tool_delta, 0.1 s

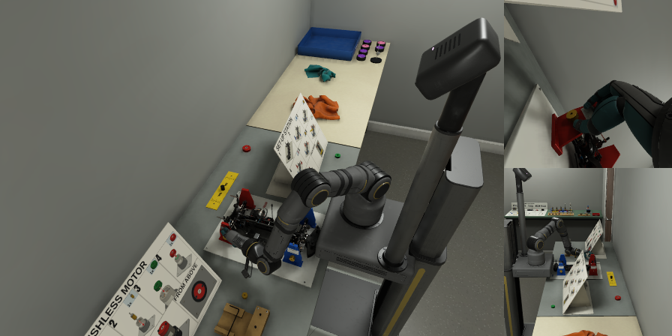R -153 1002 721, -39 62 68, -65 -71 27, 15, tips 13 19 105, 13 58 105, 5 36 62. Base. Camera 1066, -4 68 73, 100 6 0

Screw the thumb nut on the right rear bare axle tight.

R503507505500500500501t500500500i500502500m500500500 B500500500
